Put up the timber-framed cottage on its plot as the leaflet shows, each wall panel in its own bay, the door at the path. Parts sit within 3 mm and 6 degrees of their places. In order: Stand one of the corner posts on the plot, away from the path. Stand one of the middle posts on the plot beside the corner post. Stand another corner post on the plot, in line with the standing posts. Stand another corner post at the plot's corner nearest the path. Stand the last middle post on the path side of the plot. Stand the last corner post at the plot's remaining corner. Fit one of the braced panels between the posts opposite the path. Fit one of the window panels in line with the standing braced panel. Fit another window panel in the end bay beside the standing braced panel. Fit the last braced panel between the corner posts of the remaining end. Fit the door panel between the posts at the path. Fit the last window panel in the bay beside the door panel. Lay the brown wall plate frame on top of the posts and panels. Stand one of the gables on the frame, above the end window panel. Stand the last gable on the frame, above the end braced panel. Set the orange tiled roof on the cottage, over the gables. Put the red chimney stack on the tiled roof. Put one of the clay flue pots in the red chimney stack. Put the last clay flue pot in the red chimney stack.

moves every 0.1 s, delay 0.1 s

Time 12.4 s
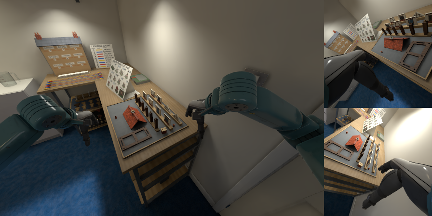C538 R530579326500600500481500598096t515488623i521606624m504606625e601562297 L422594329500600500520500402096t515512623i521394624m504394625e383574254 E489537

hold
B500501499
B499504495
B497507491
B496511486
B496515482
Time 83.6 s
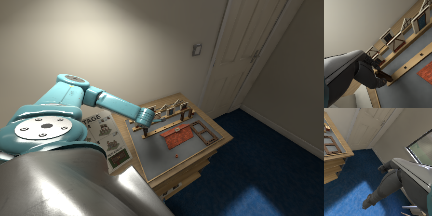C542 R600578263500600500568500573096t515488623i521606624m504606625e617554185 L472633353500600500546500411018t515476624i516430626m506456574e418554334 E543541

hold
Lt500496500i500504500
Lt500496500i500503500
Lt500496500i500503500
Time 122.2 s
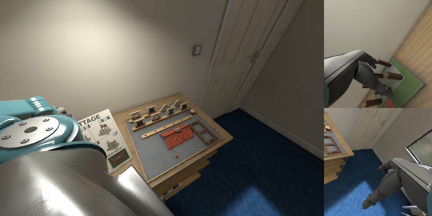C542 R600577263500600500568500573096t515488623i521606624m504606625e617554185 L362618349475597492538502408091t515509624i519399626m504406626e379534268 E543541

hold
hold
L503492502t500495501i500505500m500508500
L508485505t500489501i500511500m500513500
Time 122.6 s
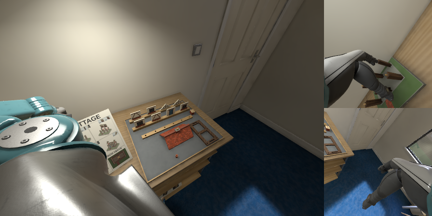C542 R600577263500600500568500573096t515488623i521606624m504606625e617554185 L362618349475597492538502408096t515512623i521396625m504394625e379534268 E543541

L521480512501500498500t500485501i500510500m500513500
L533479520502499497500t500487500m500512500
L541482523502499496500t500488500i500507499m500512500
L546487523501499496500t500487500i500511500m500512500
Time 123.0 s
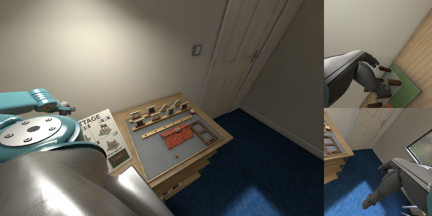C542 R600577263500600500568500573096t515488623i521606624m504606625e617554185 L370610354478597493539502408074t515498624i521408626m504408625e380531270 E543541

L548490522501499496500t500487500i500512500m500512500e501507525
L549492521502499496500t500489500i500512500m500512500e502510526
L549494519502498496500t500490500i500512500m500512500
L550496517502498496500t500491500i500512500m500511500
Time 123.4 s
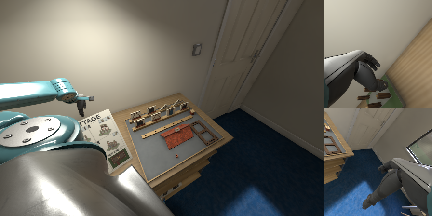C542 R600578263500600500568500573096t515488623i521606624m504606625e617554185 L391605364484599495541502409047t515484624i521420625m504423625e380533280 E543541

L551497516502498496500t500491500i500511500m500505500
L551498514502498497500t500497500i500506500m500504500
L551499513502498497500t500497500i500503500
L552501512501498497500i500502499m500501500
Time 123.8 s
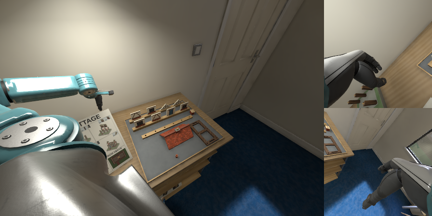C542 R600577263500600500568500573096t515488623i521606624m504606625e617554185 L412604370489599497544502410026t515474624i521434626m504433625e383536294 E543541

L552502511501498497500t500494499i500505499m500502500
L552503510502498498500t500499500i500501500m499500500
L552504509502498498500t500495499i500503500m500502500
L553506508501498498500t500501500i500497500m500499500
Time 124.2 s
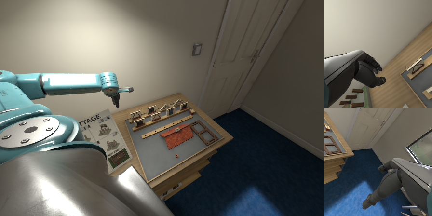C542 R600577263500600500568500573096t515488623i521606624m504606625e617554185 L435604375493600499547503412020t515471624i521437625m504435625e392540311 E543541

L553507508501499498500i500498500m501500500
L552509508501499498500m500499500
L551511508501500498500
L551513508502500499500e542507529
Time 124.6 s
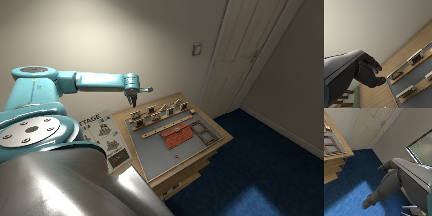C542 R600577263500600500568500573096t515488623i521606624m504606625e617554185 L458607379496600501549503413021t515471624i521435625m504435625e406544327 E543541

L550516508502501499500
L548520508
L540528506501501499500
L532532505501501499500
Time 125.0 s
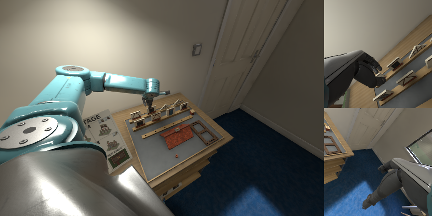C542 R600578263500600500568500573096t515488623i521606624m504606625e617554185 L479615382497600503548504412022t515472624i521435625m504434625e425548338 E543541

L518529502
L506522501
L501512500
hold
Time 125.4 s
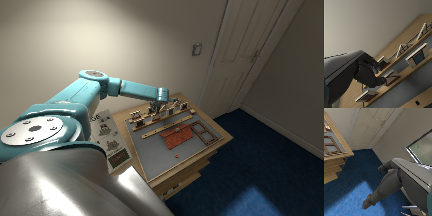C542 R600578263500600500568500573096t515488623i521606624m504606625e617554185 L488626384498600503548504412022t515472624i521435625m504434625e435554341 E543541

L500500500
hold
hold
L500505500
L500511500
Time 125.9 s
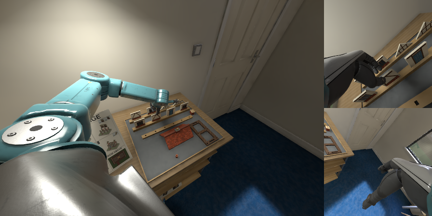C542 R600578263500600500568500573096t515488623i521606624m504606625e617554185 L488628384498600503548504412022t515472624i521435625m504434625e435554341 E543541

L500517500500501500500
L501519500
L501519500
L500518500e508505501
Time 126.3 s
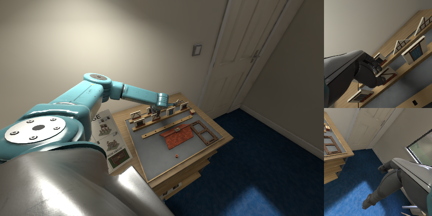C542 R600578263500600500568500573096t515488623i521606624m504606625e617554185 L488634384498600503547504412022t515472624i521435625m504434625e437557341 E543541

L500516500
L500512500
L499507500
hold
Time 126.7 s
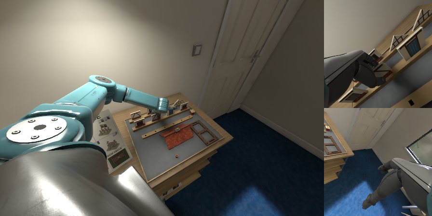C542 R600578263500600500568500573096t515488623i521606624m504606625e617554185 L488641384498600503547504412022t515472624i521435625m504434625e439559341 E543541

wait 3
Lt500498500i500502500m500502500
Lt500496500i500504500m500505500
Lt500496500
Lt500496500i500504500m500505500
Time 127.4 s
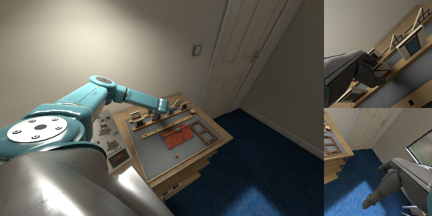C542 R600578263500600500568500573096t515488623i521606624m504606625e617554185 L488641384498600503547504412019t515470624i521436625m504436625e439559341 E543541

Lt500497500i500504500m500505500
Lt500497500i500504500m500505500
Lt500497500i500504500m500505500
Lt500497500i500504500m500505500
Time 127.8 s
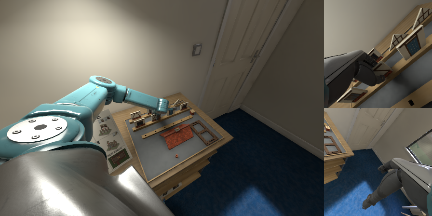C542 R600578263500600500568500573096t515488623i521606624m504606625e617554185 L488641384498600503547504412009t515466624i521441625m504442625e439559341 E543541

Lt500496500i500505500m500505500
Lt500498500i500505500m500502500
Lt500501500i500505500m500500499
Lt500495499i500502499m500502499
